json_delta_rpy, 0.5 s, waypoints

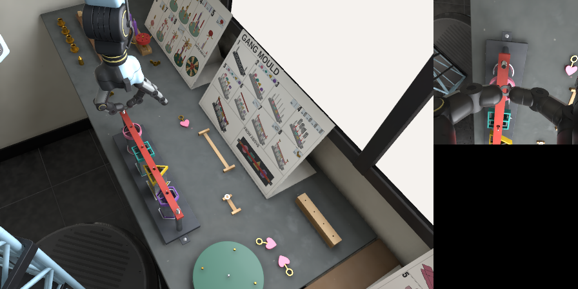R 397 -157 165, -1 1 -100, 72 -70 -2, 7, tips 0 -17 158, 30 105 172, 0 14 160, -30 106 171. Camera -172 -514 905, 57 9 -82, 23 -97 6

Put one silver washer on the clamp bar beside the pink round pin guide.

{"arm": {"position": {"x": 8.4, "y": 16.4, "z": -10.0}, "rotation": {"roll": 0.4, "pitch": -0.1, "yaw": -0.6}, "grip": 0.00, "thumb": {"thumb_x": 0.0, "thumb_y": 2.9, "thumb_z": -1.5}, "index": {"index_x": 0.0, "index_y": 5.9, "index_z": -4.4}, "middle": {"middle_x": 0.0, "middle_y": -4.8, "middle_z": -2.2}, "ring": {"ring_x": 0.0, "ring_y": -0.1, "ring_z": 0.1}}}
